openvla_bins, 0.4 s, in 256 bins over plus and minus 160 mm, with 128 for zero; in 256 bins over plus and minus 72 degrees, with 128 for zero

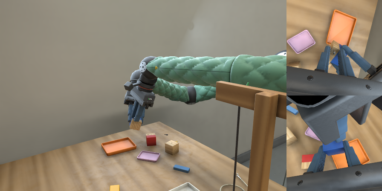R -32 103 956, -8 86 -50, -95 -22 -23, 39. L -31 85 919, -29 90 32, -45 -42 79, 19. Camera 467, -5 -96 -26

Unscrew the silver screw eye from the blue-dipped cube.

125 128 128 130 121 126 68 128 128 128 103 205 155 45
